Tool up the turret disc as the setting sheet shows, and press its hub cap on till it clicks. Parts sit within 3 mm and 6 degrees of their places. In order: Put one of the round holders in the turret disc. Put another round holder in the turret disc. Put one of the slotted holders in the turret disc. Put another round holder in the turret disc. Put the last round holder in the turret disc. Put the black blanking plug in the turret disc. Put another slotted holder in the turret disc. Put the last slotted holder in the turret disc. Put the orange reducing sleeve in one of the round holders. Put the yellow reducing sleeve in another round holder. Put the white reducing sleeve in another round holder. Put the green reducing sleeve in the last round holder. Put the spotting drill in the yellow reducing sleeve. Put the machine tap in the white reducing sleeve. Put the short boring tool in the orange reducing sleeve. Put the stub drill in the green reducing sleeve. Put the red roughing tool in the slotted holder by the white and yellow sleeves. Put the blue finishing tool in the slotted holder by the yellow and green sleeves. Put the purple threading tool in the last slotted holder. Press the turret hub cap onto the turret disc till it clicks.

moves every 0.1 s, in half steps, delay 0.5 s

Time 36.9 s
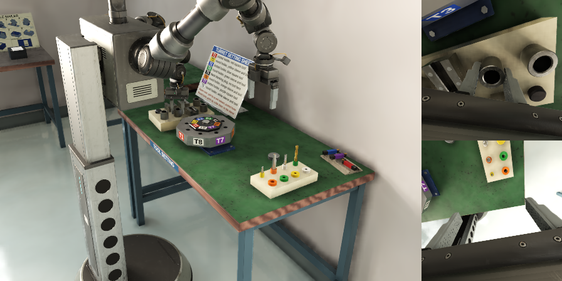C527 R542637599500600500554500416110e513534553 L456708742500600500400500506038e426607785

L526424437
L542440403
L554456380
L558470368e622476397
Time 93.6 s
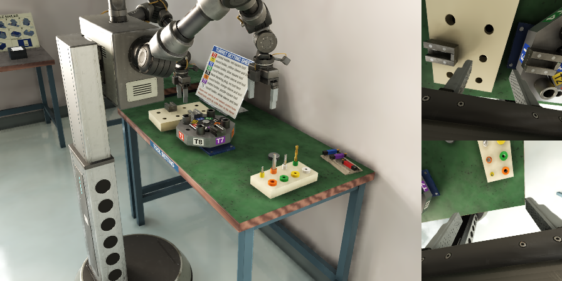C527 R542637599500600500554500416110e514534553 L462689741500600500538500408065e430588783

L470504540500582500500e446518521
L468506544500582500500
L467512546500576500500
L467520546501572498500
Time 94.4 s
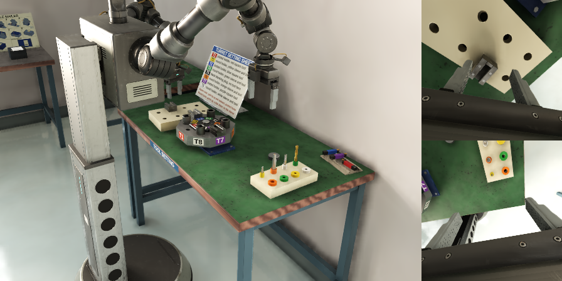C527 R542637599500600500554500416110e514534553 L451690756500600499433500426065e412589791

L500502500
hold
hold
L501516498
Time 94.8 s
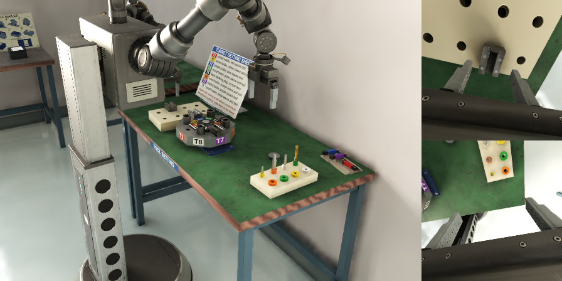C527 R542637599500600500554500416110e513534553 L446695763500600500411500455065e403595793

L501534498
L499552497
L499556497
L499546497
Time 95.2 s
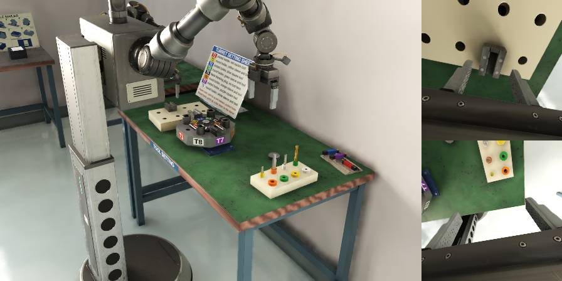C527 R542637599500600500554500416110e514534553 L446696763500600500411500455065e403595793

L501528498
L500512500
hold
hold
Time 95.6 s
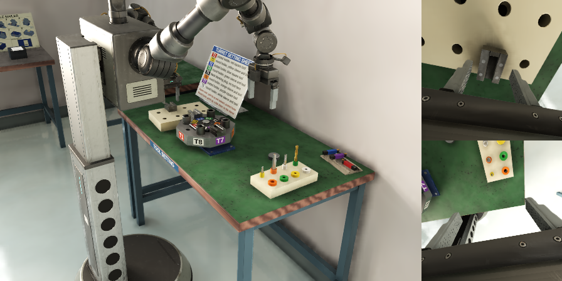C527 R542637599500600500554500416110e513534553 L446703762500600500411500455065e405601793

L500500500500502500460
L500500500500502500460
L500500500500500500460
L500500500500500500460
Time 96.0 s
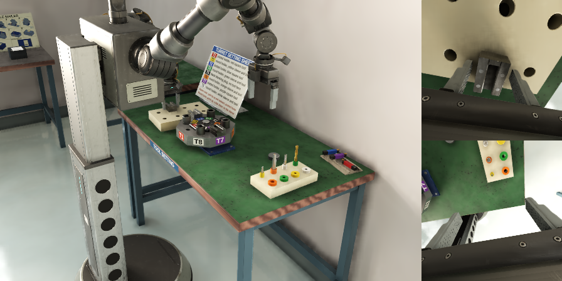C527 R542637599500600500554500416110e513534553 L446709762500600500411500455065e406604793

L500498500500500500460
L500500500500500500490
L500500500500500500490
L500500500500500500490
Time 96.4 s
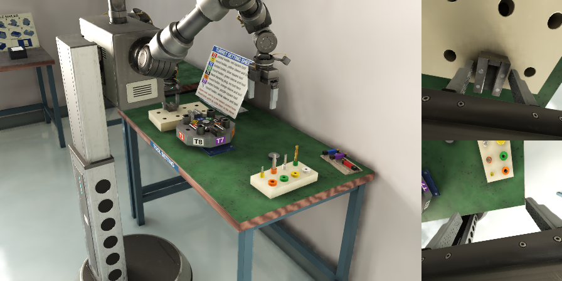C527 R542637599500600500554500416110e513534553 L446709762500600500410500455054e406604793

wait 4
L500482500
L500462500
L501436498
L501418489500496500500
L514412456500476500500e523442494
L527418419500454500500e568444479
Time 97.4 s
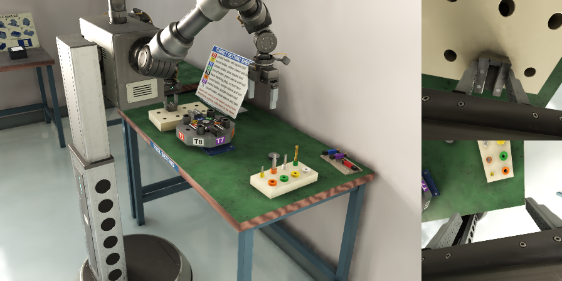C527 R542637599500600500554500416110e513534553 L446709762500600500411500455045e406604793

L537432386500434500500e605454463
L541446375500424500500e622464449
L540458377499418502500e626470437
L537462382497416501500e615472432
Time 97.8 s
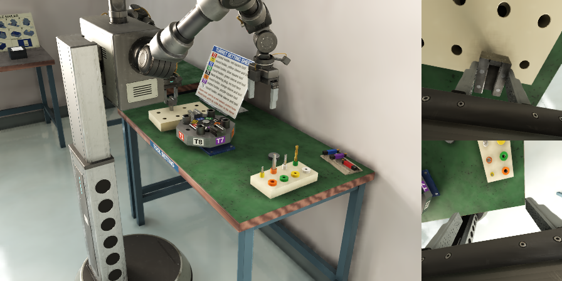C527 R542637599500600500554500416110e514534553 L446696761500600500412500453045e405595793

L535466387498416499500e609474422
L532468388500416500500e606472416
L537470384500416500500e604472401
L539476374500416500500e603478387
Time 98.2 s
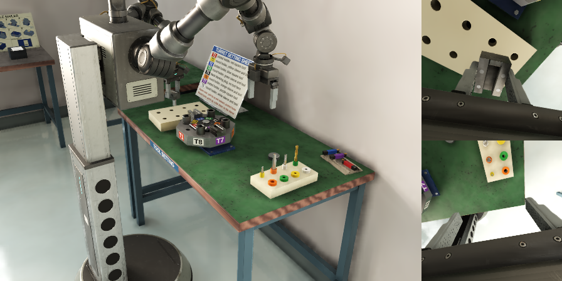C527 R542637599500600500554500416110e514534553 L452685743500600500436500423045e422589787

L543492367500420500500e598492378
L542510369500428500500e589512375
L534536393498450499500e568536398
L522556428498472499500e544552433
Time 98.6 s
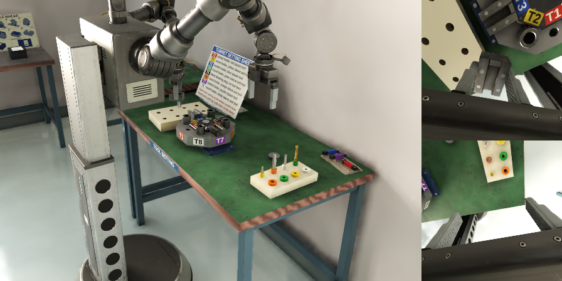C527 R542637599500600500554500416110e514534553 L460678720500600500487500401045e444583772

L511554467e522550466
L502538492e508536489
L498518504e501518498
Le499504502
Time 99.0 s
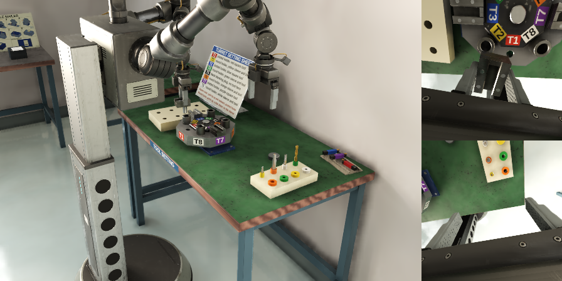C527 R543637599500600500554500416110e514534553 L469678692500600501544501410045e467584744

hold
hold
L500496500
L499502502
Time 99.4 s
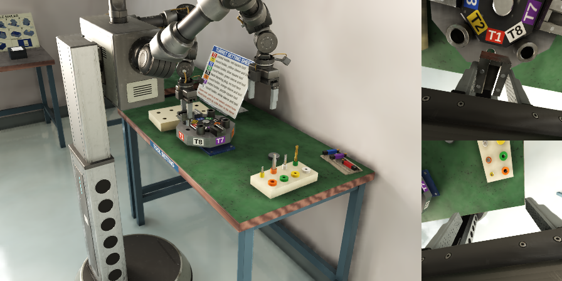C527 R543637599500600500554500416110e514534553 L471687685500600500551500414045e470591739

L500510504500498500500
L500516504
L499516502
L498520499
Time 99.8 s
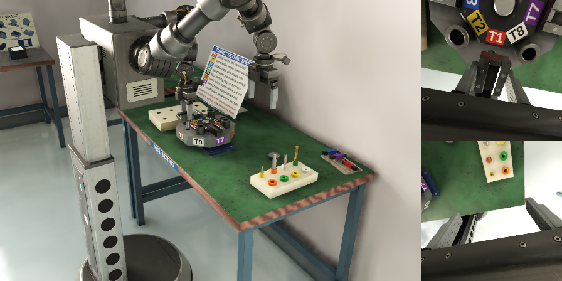C527 R542637599500600500554500416110e514534553 L471688685500600500551500414045e470592739

L498528499
L500534500
L500540500
L502530501
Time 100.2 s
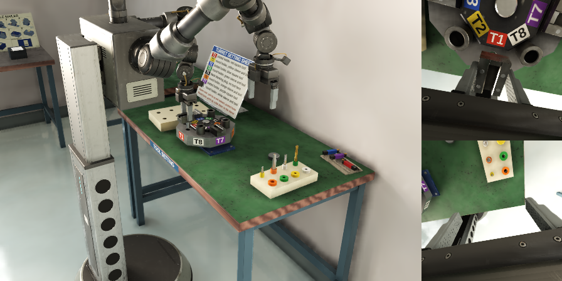C527 R542637599500600500554500416110e514534553 L471691686500600500551500414045e470595740

L502518501
L500506500500500500500
hold
hold
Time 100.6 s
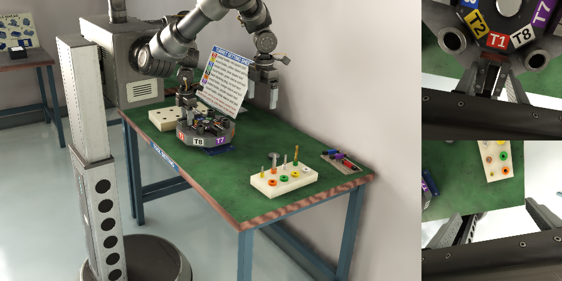C527 R542637599500600500554500416110e514534553 L471697685500600500551500414045e470601739

hold
L500500500500500500513
hold
hold
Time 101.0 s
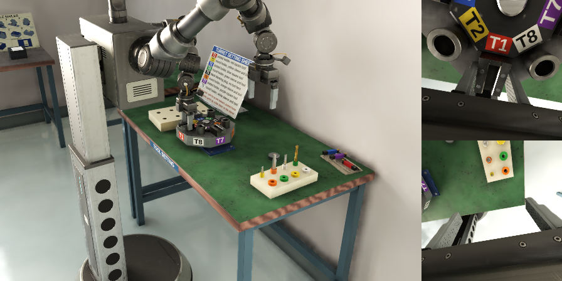C527 R542637599500600500554500416110e514534553 L471701685500600500551500414045e470604739

hold
hold
hold
L500492500
L500478500
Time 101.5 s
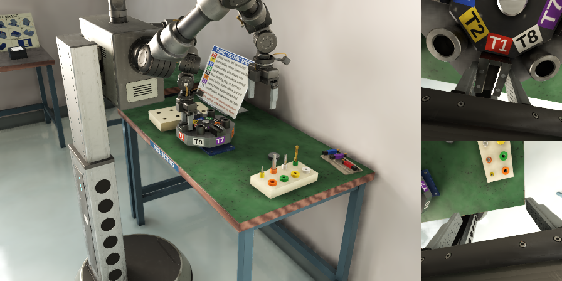C527 R542637599500600500554500416110e514534553 L471701685500600500551500414052e470604739

L496456512
L490436531
L483428563e467424562
L472434596e443432590
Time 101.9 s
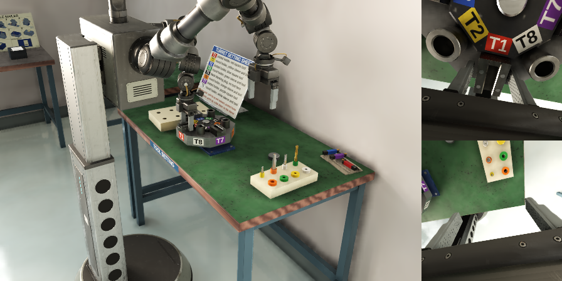C527 R542637599500600500554500416110e514534553 L471701685500600500551500414058e470604739

L463446621e419442615
L460458632
L459466637
L458470636
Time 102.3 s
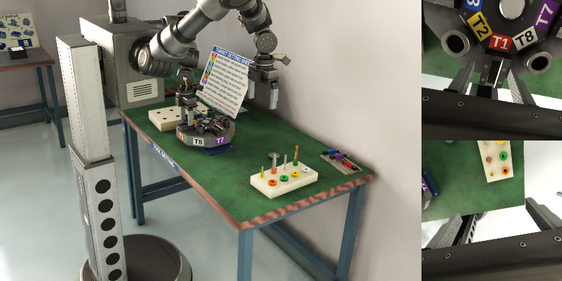C527 R543637599500600500554500416110e514534553 L470693688500600500551500414058e469597742

L459472634
L459472634e359476584
L460472635e358480568
L460472635e358484554
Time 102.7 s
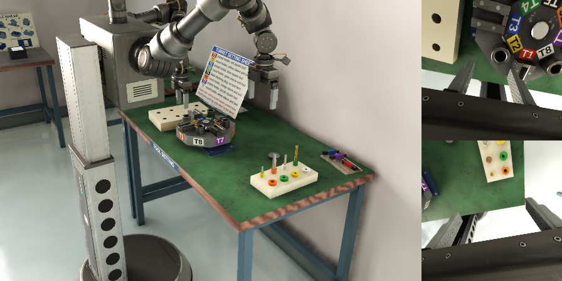C527 R542637599500600500554500416110e514534553 L464682709500600500551500414058e454585763

L461474633e365492542
L463474630e379494529
L466476616e400498518
L471480598e425500510
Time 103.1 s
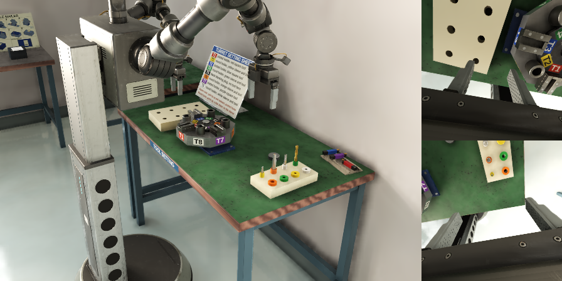C527 R542637599500600500554500416110e514534553 L456676736500600500551500414058e427581783

L481484571e450500505
L486490547e470498502
L493494526
hold
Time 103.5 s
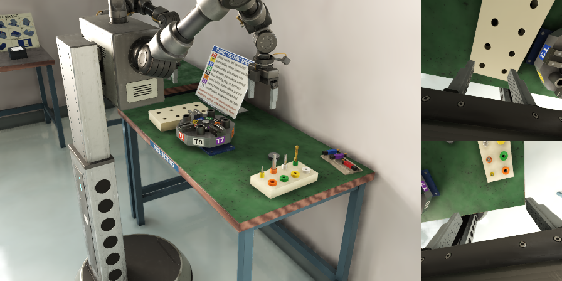C527 R542637599500600500554500416110e514534553 L448671763500600499552499414058e400578792

hold
hold
hold
hold
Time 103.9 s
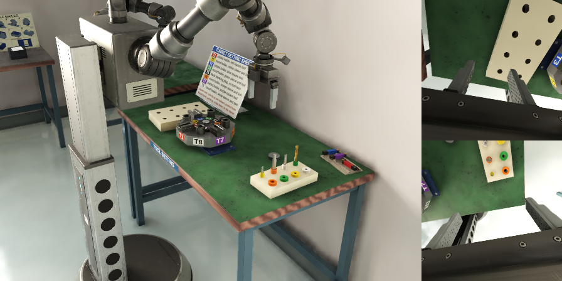C527 R542637599500600500554500416110e514534553 L443668778500600499551499414058e388578793

R501500498
R505498496501498498500
R509496491502498496500 L500500500
R514494487504498493500
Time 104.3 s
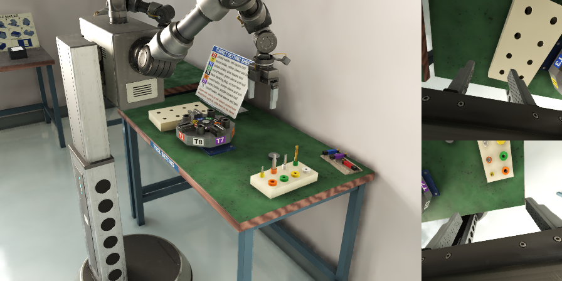C527 R542637599500600500554500416110e514534553 L443667780500600500552500414058e387578793

R518492483506496492500e483500473
R521488477508494489500e477500467
R526488473507492486500e475504462
R528488468507492486500e472510454
R529488463508490484500e470516450
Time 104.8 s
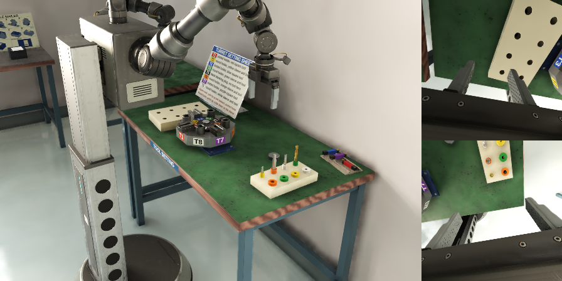C527 R544637598501600501555500416110e513534551 L443667780500600500552500414058e387578793

R530490460509490482500e466520444
R528494456508488481500
R525498452508488481500
R519506451508486484500
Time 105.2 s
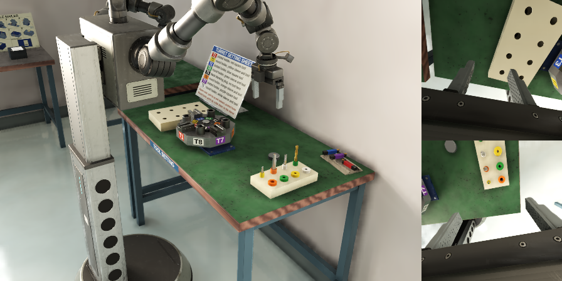C527 R548635594508599506558500418110e509535546 L443667780500600500552500414058e388578793

R514516451508484489500
R505528455507482490500
R496540464507480495500e480570440
R488552476508478497500e487584443
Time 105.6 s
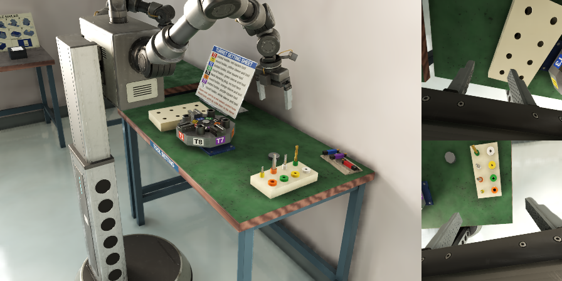C527 R553633586519597513564498423110e503539535 L443667780500600500552500414058e387578793

R481562488509472500500e495592450
R478570502509468500500e503594461
R475572518508462502500e512598468
R472572535509458500500e520600479
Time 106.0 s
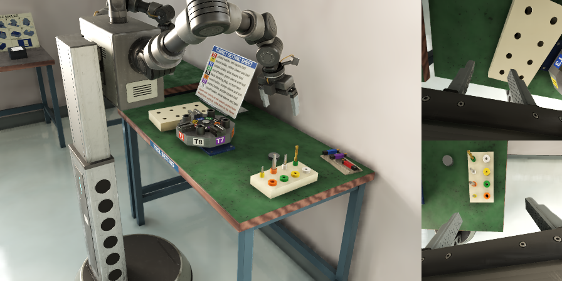C527 R556636577525594521571496430110e496549522 L443667780500600500552500414058e387578793

R474568550509452500500e531598492
R474566563510448498500e539592503
R473560572507444495500e547582514
R472552578506440492500e556572527
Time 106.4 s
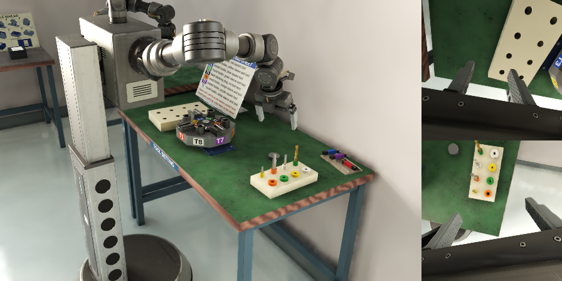C527 R553648574521592531583500444110e495566511 L443667780500600500552500414058e387578793

R473544581505436491500e560562536
R476534580504436488500e561552543
R477528578503434486500e566540551 Le501500498
R480518573501434485500e566524555
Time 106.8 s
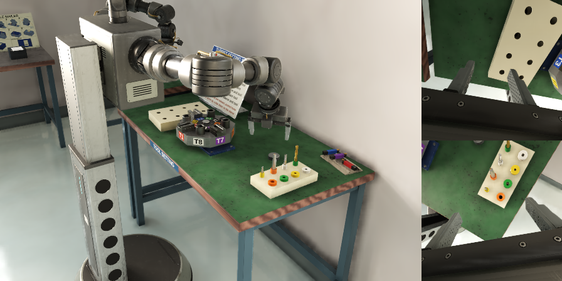C527 R548662583509590542596502474110e500585509 L443667780500600500552500414058e387578793

R482512568499430481500e571508562
R487508559495430479500e567494567
R495502545493436478500e558482562
R499496536493438478500e551474561
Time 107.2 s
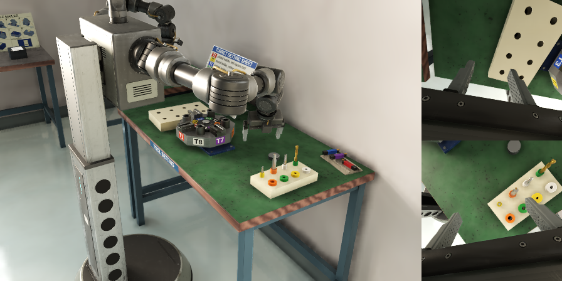C527 R543671598495588547599496517110e512598516 L443667780500600500552500414058e387578793

R502494526491440479500e544466562
R507492517488442480500e543458561
R513488509486448479500e535454554
R519482503486452479500e527450552
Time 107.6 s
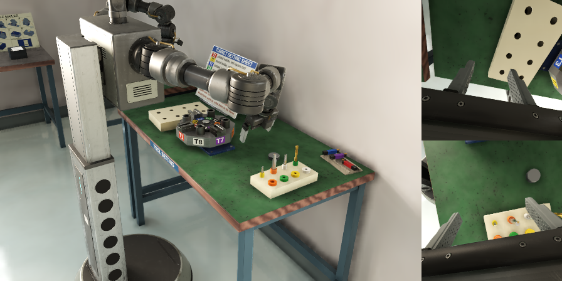C527 R539674612485590542580486559110e525601527 L443667780500600500552500414058e387578793

R522480498485456481500e521448545
R523478492486460484500e514446541
R523478490485464485500e511448535
R523478487485470485500e507452533
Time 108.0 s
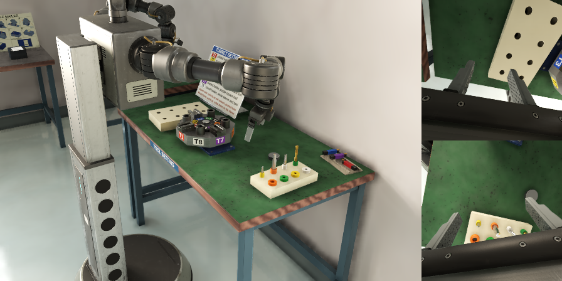C527 R540673617484595527542481589110e536592542 L443667780500600500552500414058e388578793

R521478486487474486500e504458531
R520478488488478489500e501462523
R517482489489482490500e500468521
R515486490492486494500e499474515
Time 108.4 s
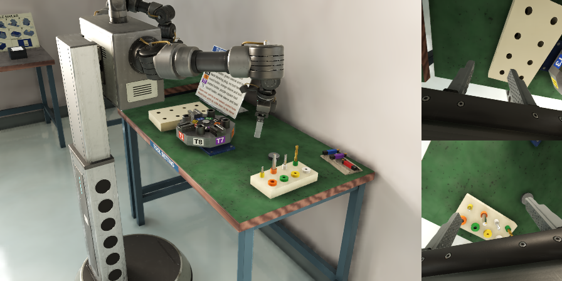C527 R544670617489598516514486598110e538585549 L443667780500600500552500414058e388578793

R512488490494490494500
R506492494495494497500
hold
R500500500
